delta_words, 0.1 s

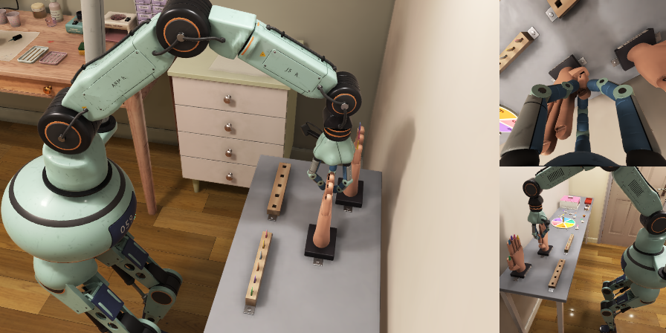R 200 785 871, 1 100 0, 97 -1 23, 16, tips 0 -15 145, 14 8 146, -15 9 146. Base. Camera 938, 1 64 77, 100 -1 0

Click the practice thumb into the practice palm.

R down 8 close 15t500509496i487495493m512493493
